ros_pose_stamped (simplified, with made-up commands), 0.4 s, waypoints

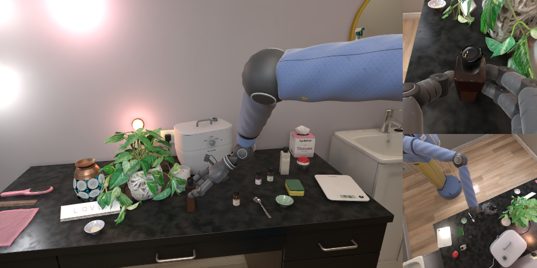R 997 -472 94, 67 38 -64, 49 -87 -1, 36, tips 0 -30 176, 15 28 178, -15 28 178. Camera 437 280 670, 53 -78 -33, -84 -55 -4
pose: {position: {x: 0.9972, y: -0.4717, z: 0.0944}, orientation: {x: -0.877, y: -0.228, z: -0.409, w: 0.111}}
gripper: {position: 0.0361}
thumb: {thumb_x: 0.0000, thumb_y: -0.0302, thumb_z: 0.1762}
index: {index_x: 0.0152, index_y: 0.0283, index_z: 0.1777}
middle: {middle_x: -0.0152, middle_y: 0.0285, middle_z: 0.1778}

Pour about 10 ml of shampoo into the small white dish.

pose: {position: {x: 1.0059, y: -0.4544, z: 0.1321}, orientation: {x: -0.881, y: -0.204, z: -0.410, w: 0.120}}
gripper: {position: 0.0205}
thumb: {thumb_x: 0.0000, thumb_y: -0.0091, thumb_z: 0.1686}
index: {index_x: 0.0152, index_y: 0.0124, index_z: 0.1727}
middle: {middle_x: -0.0152, middle_y: 0.0125, middle_z: 0.1728}
